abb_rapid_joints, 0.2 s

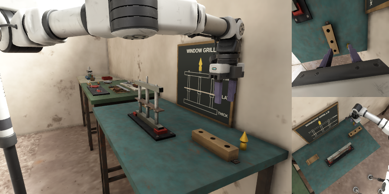R joints 54 92 -93 72 -87 88 -71, 832 -196 170, 0 0 -100, 100 -2 0, 49. Torso joints 672. Base. Camera 340 -611 323, 41 88 -23, 90 -43 -2
MoveAbsJ [54.5,92.0,-92.5,72.2,-87.3,88.1,-71.3], vmax, fine, tool0;
g_MoveTo 48.7;
Set_torso [671.9];
Set_base [0.0,0.0,0.0];

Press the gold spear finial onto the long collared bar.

MoveAbsJ [51.6,89.5,-94.0,61.2,-88.7,85.9,-79.4], vmax, fine, tool0;
Set_base [0.0,-0.1,0.0];
